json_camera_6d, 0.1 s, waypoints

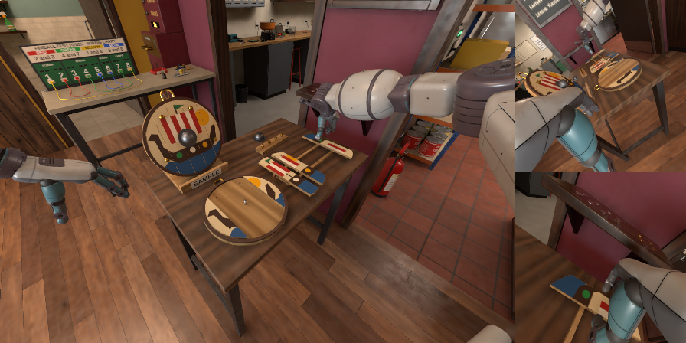R 324 -170 953, 1 76 65, 72 -46 53, 32, tips 24 22 137, 24 94 138, 9 54 93. L -439 87 531, 0 75 66, -77 42 -49, 119, tips 21 14 152, 30 -130 154, 6 -130 154. Base. Head -23 41. Camera 1384, 0 -76 -65
{"right": {"position": [0.324, -0.170, 0.953], "rotation": [-0.698, -0.458, 0.551, 0.716, -0.456, 0.529], "gripper": 0.032, "thumb": [0.024, 0.022, 0.137], "index": [0.024, 0.094, 0.138], "middle": [0.009, 0.054, 0.093]}, "left": {"position": [-0.439, 0.087, 0.531], "rotation": [0.643, 0.503, -0.577, -0.766, 0.421, -0.486], "gripper": 0.119, "thumb": [0.021, 0.014, 0.152], "index": [0.030, -0.130, 0.154], "middle": [0.006, -0.130, 0.154]}, "base": [0.000, 0.000, 0.000], "head": [-0.398, 0.712]}

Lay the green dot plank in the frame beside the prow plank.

{"right": {"position": [0.338, -0.173, 0.971], "rotation": [-0.689, -0.493, 0.532, 0.725, -0.450, 0.522], "gripper": 0.032, "thumb": [0.024, 0.022, 0.137], "index": [0.023, 0.094, 0.138], "middle": [0.009, 0.054, 0.093]}, "left": {"position": [-0.439, 0.087, 0.531], "rotation": [0.653, 0.499, -0.570, -0.757, 0.431, -0.491], "gripper": 0.119, "thumb": [0.021, 0.014, 0.152], "index": [0.030, -0.130, 0.154], "middle": [0.006, -0.130, 0.154]}, "base": [0.000, 0.000, 0.000], "head": [-0.397, 0.711]}
